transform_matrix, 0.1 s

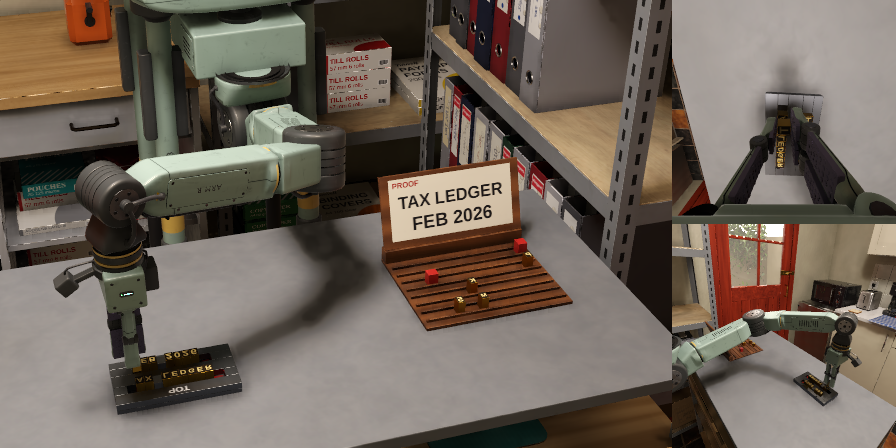R 723 -325 86, -1 0 -100, -100 1 1, 16. Base. Camera 1943 -467 998, -81 29 -51, 34 94 0
matrix: -0.007 -1.000 -0.006 0.723 -1.000 0.007 0.004 -0.325 -0.004 0.006 -1.000 0.086; gripper: 0.016
base: 0.000 0.000 0.000

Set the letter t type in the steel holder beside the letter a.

matrix: -0.051 -0.999 0.004 0.724 -0.999 0.051 -0.003 -0.335 0.003 -0.005 -1.000 0.075; gripper: 0.012
